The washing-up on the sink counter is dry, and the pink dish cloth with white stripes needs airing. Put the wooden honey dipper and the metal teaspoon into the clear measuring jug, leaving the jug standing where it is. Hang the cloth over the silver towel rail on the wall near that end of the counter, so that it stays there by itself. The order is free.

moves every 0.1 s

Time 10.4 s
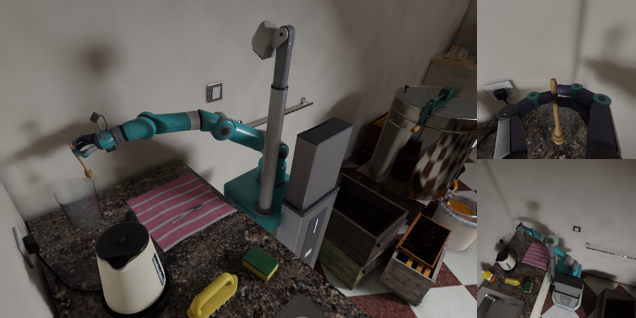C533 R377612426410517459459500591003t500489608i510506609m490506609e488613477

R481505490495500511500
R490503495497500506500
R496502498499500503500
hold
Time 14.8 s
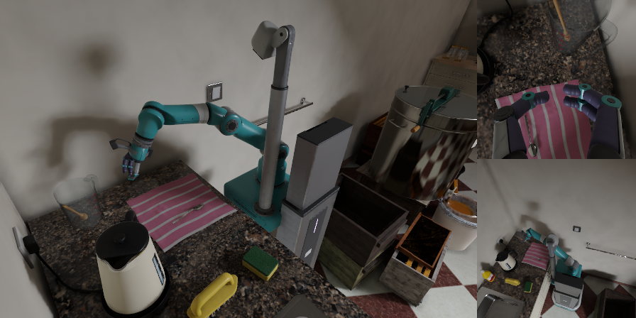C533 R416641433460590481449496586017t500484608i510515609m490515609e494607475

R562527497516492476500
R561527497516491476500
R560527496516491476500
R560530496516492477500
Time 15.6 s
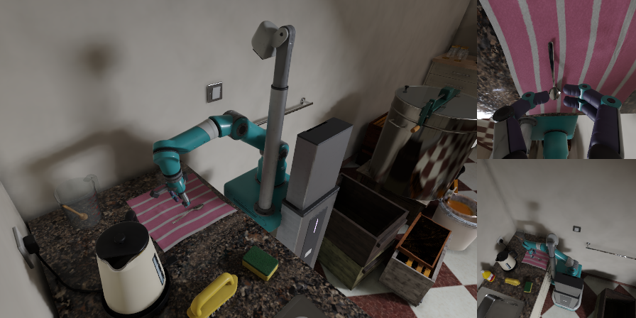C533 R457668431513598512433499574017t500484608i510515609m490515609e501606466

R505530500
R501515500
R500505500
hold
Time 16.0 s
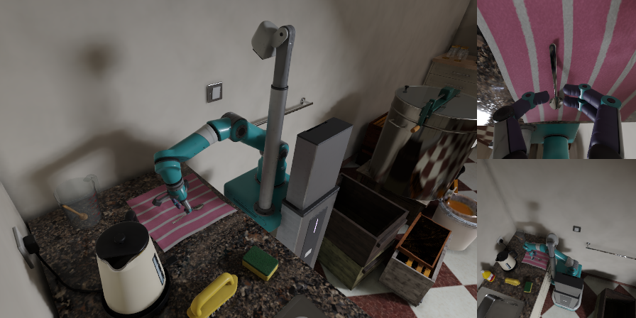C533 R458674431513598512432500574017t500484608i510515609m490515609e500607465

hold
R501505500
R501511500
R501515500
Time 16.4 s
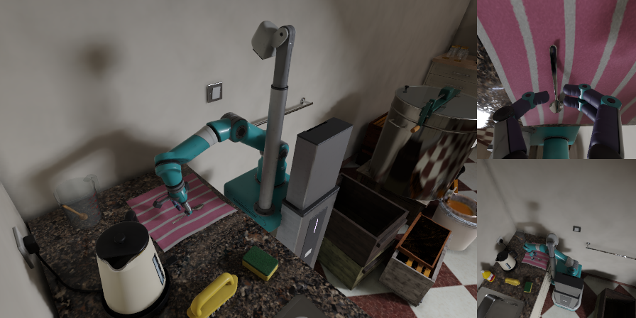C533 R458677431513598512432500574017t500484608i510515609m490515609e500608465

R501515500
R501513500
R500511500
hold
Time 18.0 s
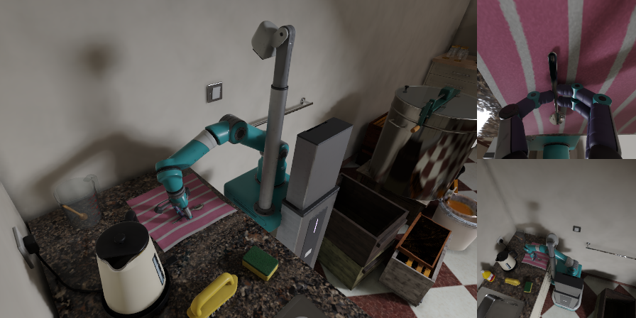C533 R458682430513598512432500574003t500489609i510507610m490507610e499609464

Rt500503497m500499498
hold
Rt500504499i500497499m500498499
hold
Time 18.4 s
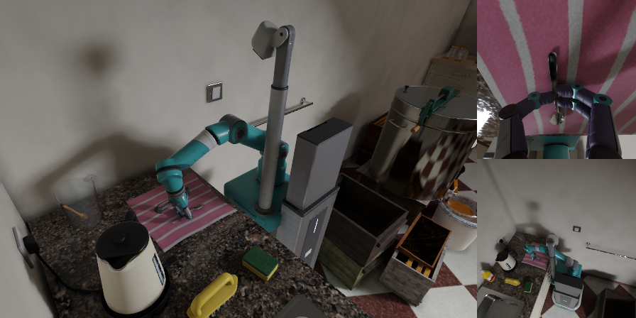C533 R458682430513598512432500574002t500491607i510507609m490507609e499609464

hold
R499491499498500502500t500502499m500497499
R498479499496500505500
R497465498493500508500
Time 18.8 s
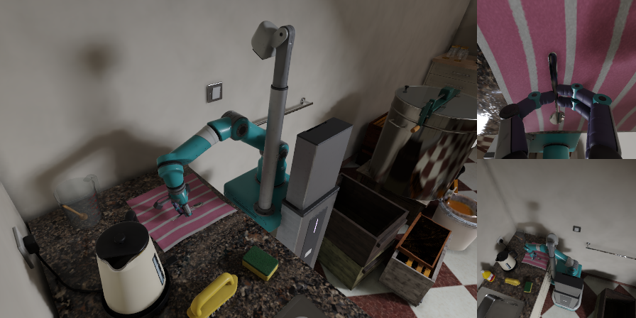C533 R457677430509599509432500574001t500491608i510506609m490507609e501606466

R495454498490500510500t500504498i500496498m500496498
R489447498488501513500
R481445499487502516500
R471448500486504518500
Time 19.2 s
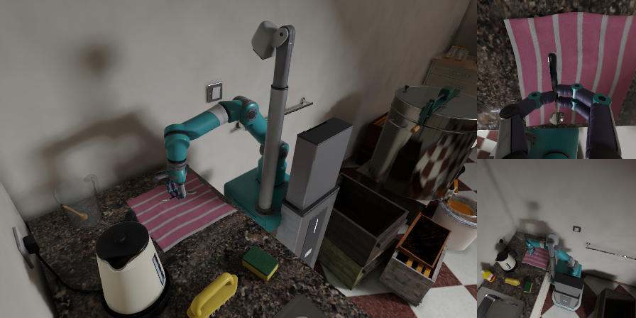C533 R451655429489599491434499575001t500491608i510506610m490507609e509595473

R462454502485505520500
R454461504486507520500
R449467505486507520500
R446470505486508520500
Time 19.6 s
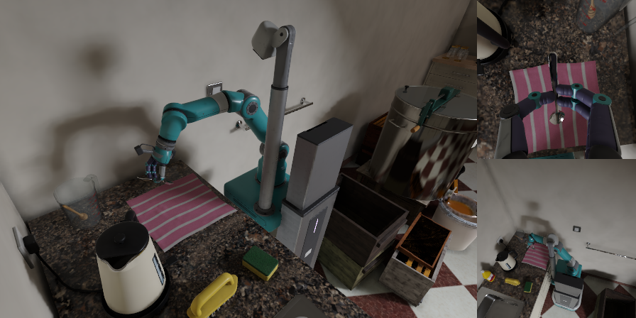C533 R431639430460588475442497581001t500491608i510506610m490507609e510592480

R446472506486508520500
R446472506486508521500
R445473505487508521500
R443476501486507522500i500495497m500495497
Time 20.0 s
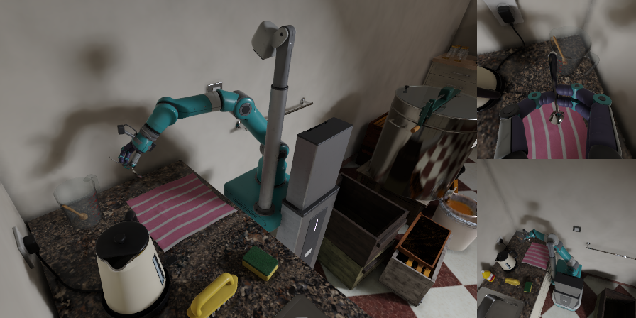C533 R409627433434567467453497588001t500491608i510506610m490507609e505594482

R443480497486506522500
R442487492486505523500
R443493487487504523500
R450500484489502520500
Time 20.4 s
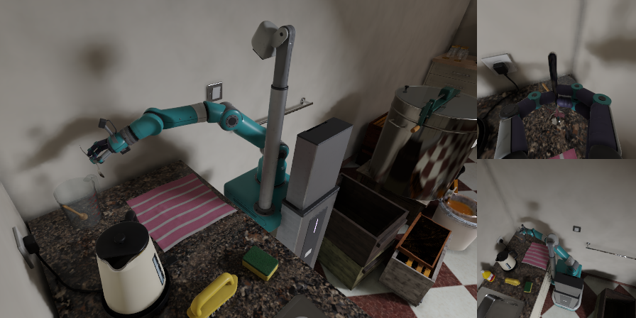C533 R385621429416537462459500591001t500491608i510506610m490507609e494604479

R458503484491501517500
R469505487494500513500
R479505490496500509500
R489503494498500506500
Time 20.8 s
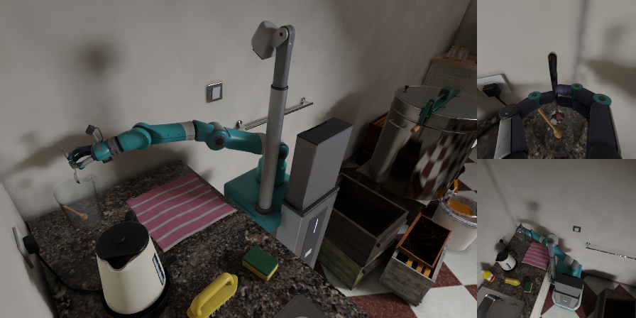C533 R374622425411521460459500591001t500491608i510506610m490507609e484623475

hold
hold
hold
R500510500500500498500
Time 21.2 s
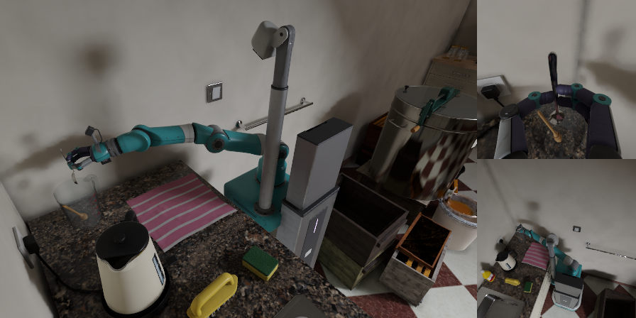C533 R373622425411519460459500591001t500491608i510506610m490507609e483625474

R500520500501500496500
R499528500502500494500
R499533500503500493500
R499533500503500494500
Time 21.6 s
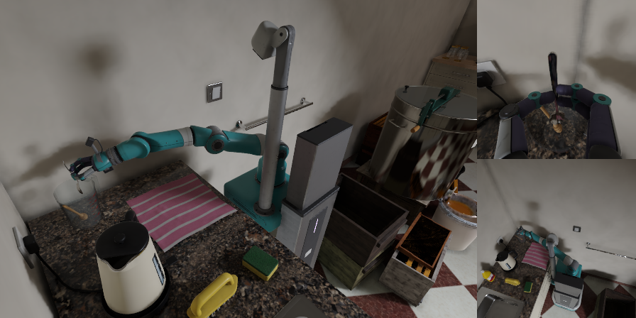C533 R373635424413528460459501591001t500491608i510506610m490507609e482626474

R500529500503500494500
R500522500502500495500
R499518500502500496500
R500510500
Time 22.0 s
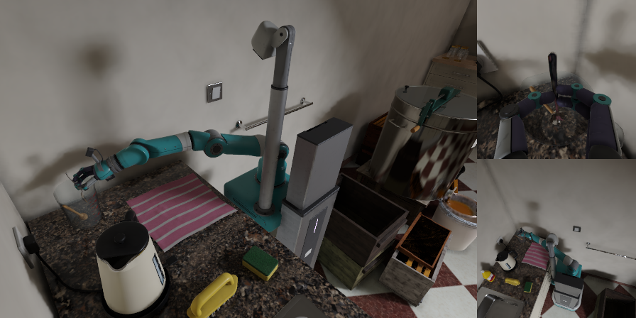C533 R373644424414534461459500591001t500491608i510506610m490507609e481630474

R500503500
hold
hold
Rt500503499i500496497m500496497
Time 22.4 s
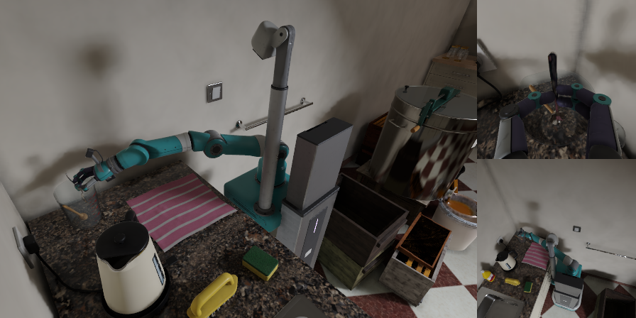C533 R373644424414534461459500591001t500491608i510506610m490507609e481630474

Rt500501500i500499499m500499499
Rt500499500i500501500m500501500
Rt500498500i500502500m500502500
Rt500496500i500504500m500504500
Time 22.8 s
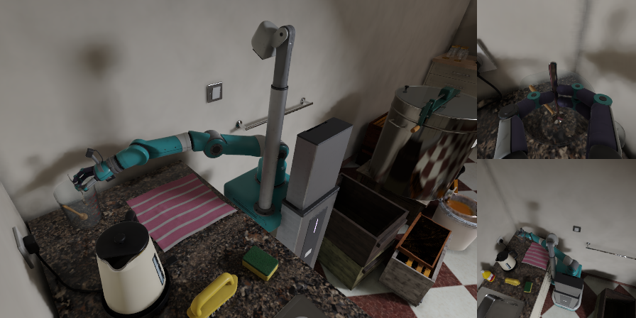C533 R373644424414534461459500591004t500490608i510507610m490508609e481630474

Rt500495500i500506500m500506500
Rt500495500i500508500m500507500
Ri500506500
hold
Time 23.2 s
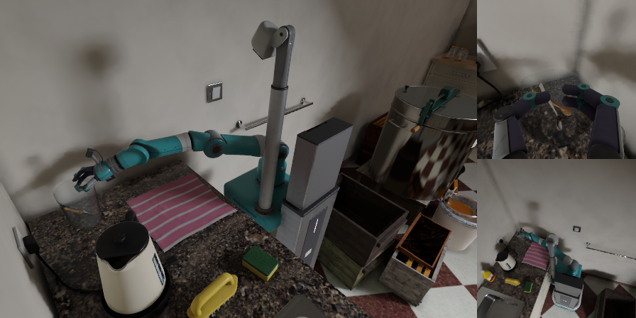C533 R373644424414534461459500591015t500485608i510515610m490514609e481630474

Rt500499500
hold
hold
hold
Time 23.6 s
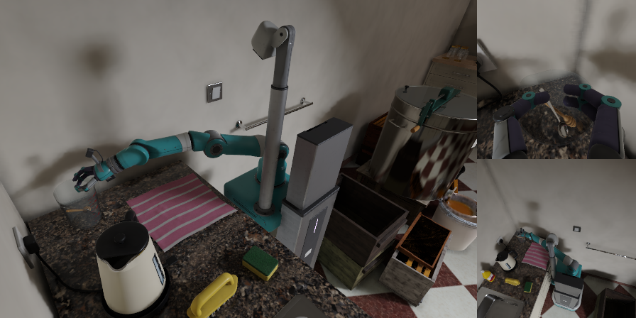C533 R373644424414534461459500591017t500484608i510516610m490515609e481630474

hold
hold
R505490503499500498500
R512481506499501495500
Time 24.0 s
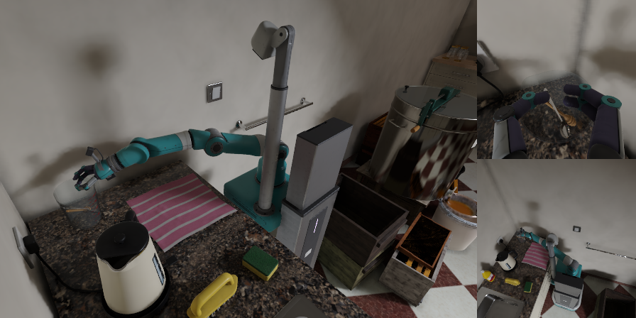C533 R374641425415536461459502591017t500484608i510516610m490515609e481629474

R523476511503501489500
R533479515508500482500
R543486521513498477500
R550494526516496474500
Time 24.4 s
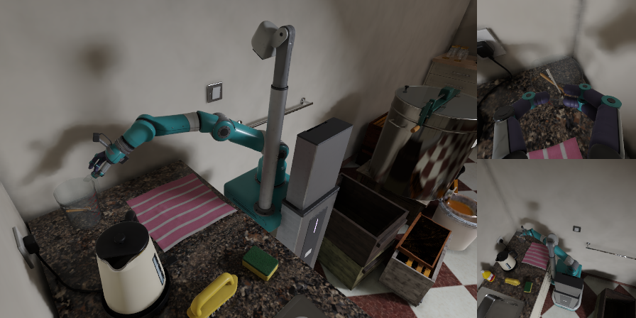C533 R388635432428560466459501591017t500484608i510516610m490515609e488614477

R552505530517494473500
R551514533518492473500
R550522534517491474500
R550525534517490475500
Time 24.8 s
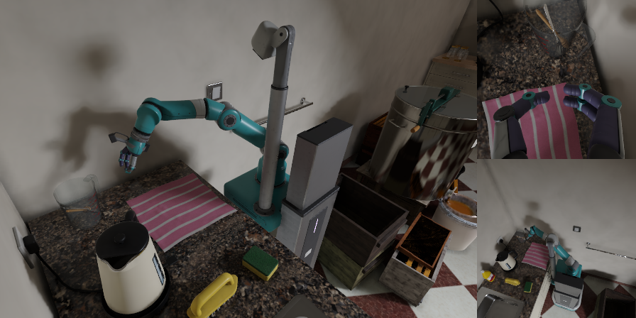C533 R410641444458588477449497586017t500484608i510516610m490515609e493605481

R550527533516490476500
R547526532516491476500
R542524529514492478500
R535520524512493482500
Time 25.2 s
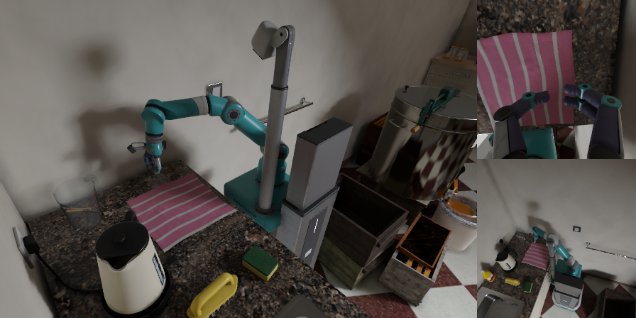C533 R429651457489599492438499578017t500484608i510516610m490515609e496600484

R525515517509494487500
R517510511506496491500
R508506506503498495500
R503502503
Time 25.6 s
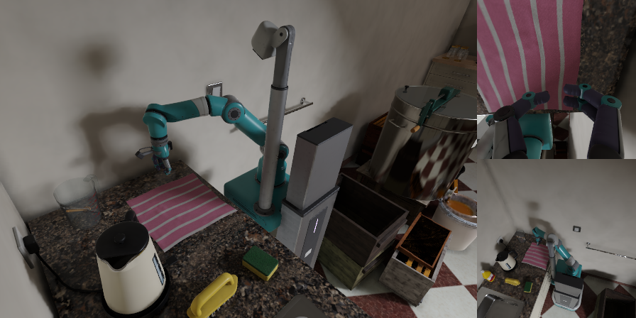C533 R435655461500600499434500575017t500484608i510516610m490515609e497599485

hold
hold
hold
Rt500494506i500505505m500506505
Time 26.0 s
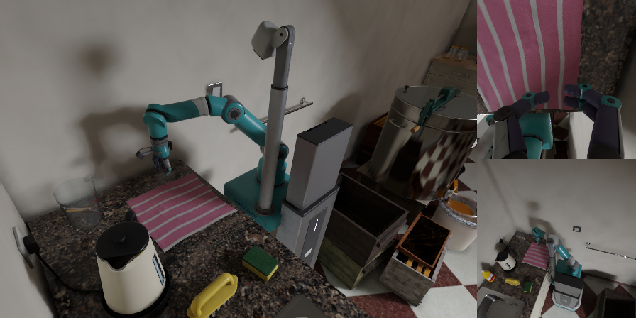C533 R435655461500600499434500575017t500484608i510516610m490515609e497600485

Rt500481514i500519513m500520513
Rt500463516i500536515m500537515
Rt500461509i500541508m500541508
Rm500530502
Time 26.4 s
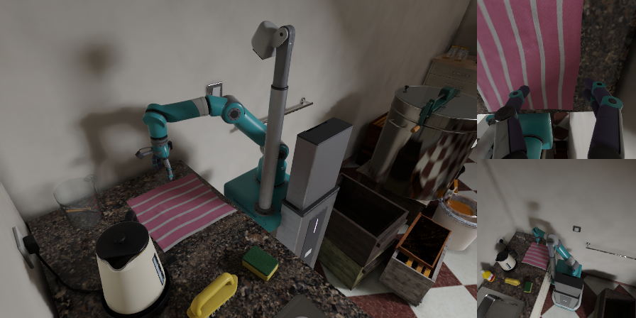C533 R435655461500600499434500575091t500447625i510552625m490552625e497600485

Rt500484497i500516498m500516498
hold
Rt500496499
R500501500t500503500i500496500m500496500
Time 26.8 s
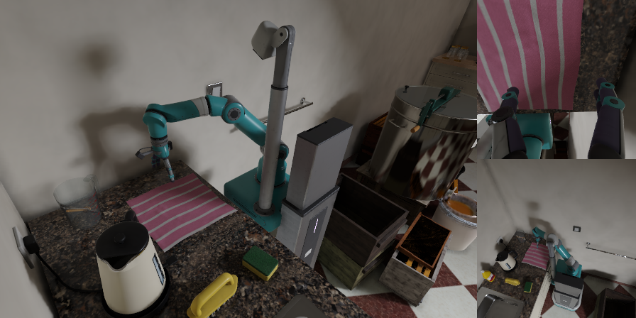C533 R435655461500600499434500575106t500437622i510562623m490562623e497600485

R501509500t500512500i500488500m500488500
R501519501501500500500
R501529501t500510499i500490499m500489499
R500535501t500507499i500490499m500490499
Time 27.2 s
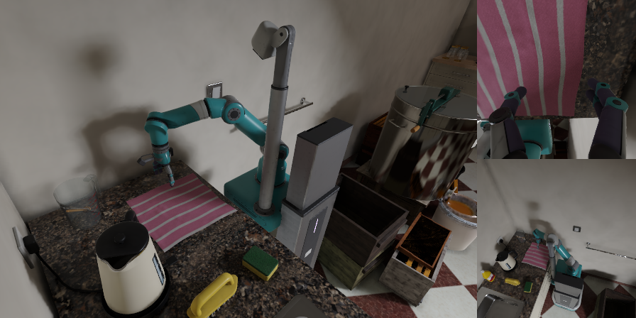C533 R435664461500600500434500575085t500450622i510549623m490549623e497600484

R500536501500501500500t500506500i500489500m500489500
R501533501t500506500i500489500m500490500
R501527500t500506500i500494500m500494500
R501520500500500500500t500507500i500496500m500496500
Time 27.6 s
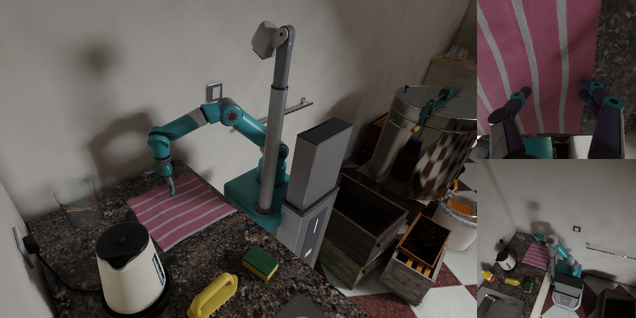C533 R436676461500600500435500576068t500457622i510538623m490538623e495602484

R500514500t500501500i500497500m500497500
R500511501t500510500i500488499m500488499
Rt500502500i500499500m500499500
Ri500498500m500498500
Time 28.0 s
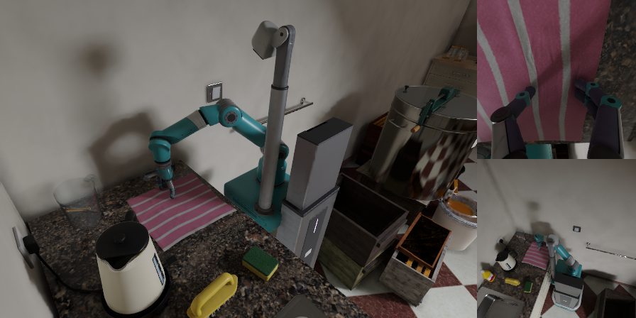C533 R436680461500600500435500576057t500462622i510533623m490533623e494603483

Rt500505500i500495500m500496500
R500502500t500505500i500496500
Rt500507500i500494500m500494500
Rt500518497i500486498m500485498
